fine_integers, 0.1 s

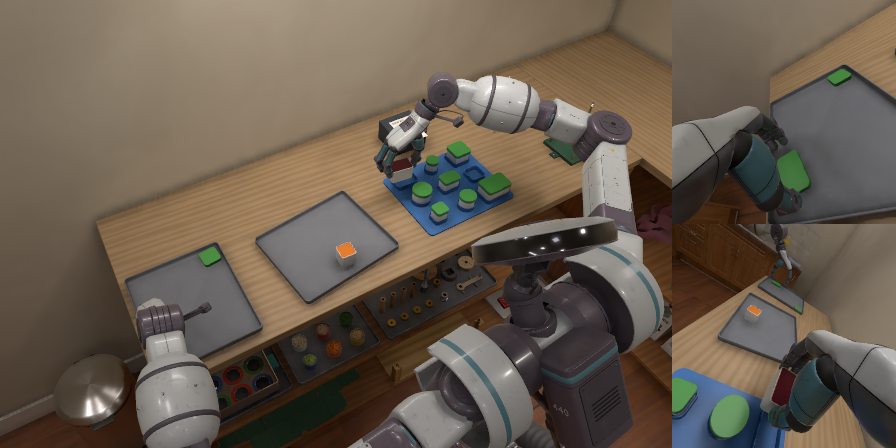R 748 -154 119, 0 1 -100, 18 98 1, 61, tips 21 18 153, 33 99 154, 9 99 154. L 646 629 48, 0 0 -100, -99 -15 0, 81, tips 22 -7 153, 34 -108 154, 9 -109 154. Base. Camera -148 640 1248, 55 -35 -76, -55 -84 -1
74808,-15419,11924,2805,31249,89,6109,2144,1794,15304,3346,9943,15443,909,9944,15400,64574,62882,4773,23787,-20506,-42,8087,2168,-722,15281,3410,-10817,15440,903,-10881,15392,0,0,0

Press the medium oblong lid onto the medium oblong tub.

76919,-18854,10333,1378,31393,-90,4633,2431,5382,14488,3177,8076,15152,870,8181,15001,64581,62911,4732,23782,-20500,-47,8091,2161,-775,15259,3409,-10837,15439,901,-10899,15394,-4,-7,-1
